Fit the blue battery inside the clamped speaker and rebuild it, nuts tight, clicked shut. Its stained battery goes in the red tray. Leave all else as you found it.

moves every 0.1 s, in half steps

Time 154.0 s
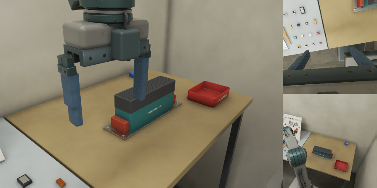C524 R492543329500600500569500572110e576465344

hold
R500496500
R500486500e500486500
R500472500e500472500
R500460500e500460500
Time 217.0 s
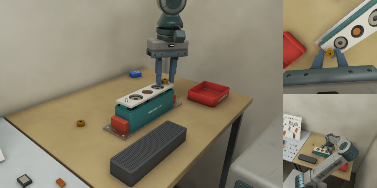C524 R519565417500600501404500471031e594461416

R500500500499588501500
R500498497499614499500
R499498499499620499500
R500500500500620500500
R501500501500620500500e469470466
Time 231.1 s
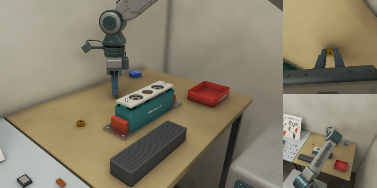C524 R479583430500600500489500599020e550476413

R501522499
hold
hold
R499502501
hold
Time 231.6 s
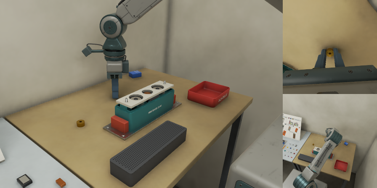C524 R479584430500600500488500599020e549477413

hold
hold
R500500500
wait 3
R500500500500500500514
hold
hold
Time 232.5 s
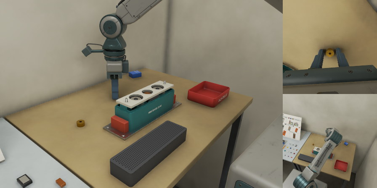C524 R479584430500600500488500599034e549477413

hold
hold
R500482500
R501458499500500500504
R509438487500516500500
R517430472500540500505
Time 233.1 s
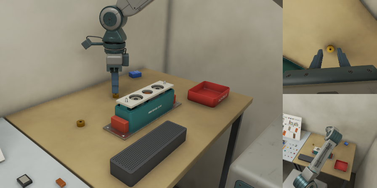C524 R479577429500600500493500600038e551471411

R524438462500568500500
R530456456500590500506
R534472452500604500500e509440446
R536476446500608500506
R538476445500608500500
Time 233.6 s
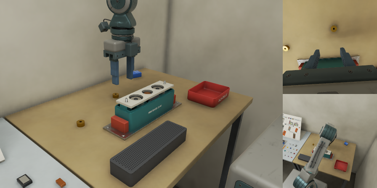C524 R488565417500600501568500573054e555454397

R538476445500606500506
R536478446500606500500
R536478446499608501505
R536478446499606501500e516462441
R538478448500602500503
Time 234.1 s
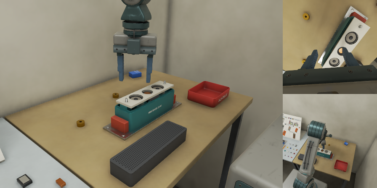C524 R498559403500600501599501483065e558441379

R530482456499586499500
R520488467499562499500
R512494484500536500500
hold
hold
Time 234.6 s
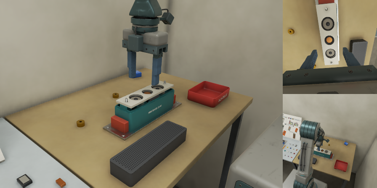C524 R503556396500600501579501438068e560436370

hold
R510514510
R518528519
R516540521
R510542512
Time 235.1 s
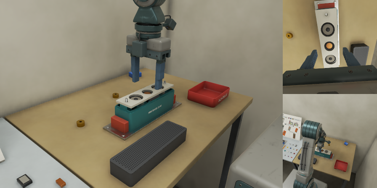C524 R505562399500600500579500439068e559438373

R506536505500500500500
R503524503
R500512500
hold
R500500500
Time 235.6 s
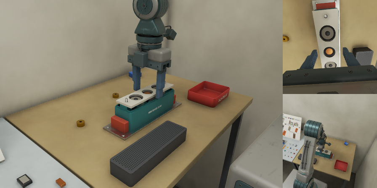C524 R506567399500600500579500439068e556441376

R501500501500500500475
hold
R501500499
hold
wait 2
R501476499
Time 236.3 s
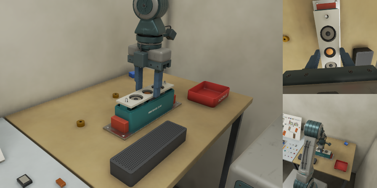C524 R506567400500600500579500439052e556441376

R500448497
R494416500500502500500
R480406504
R442440509
R406490513e450530530
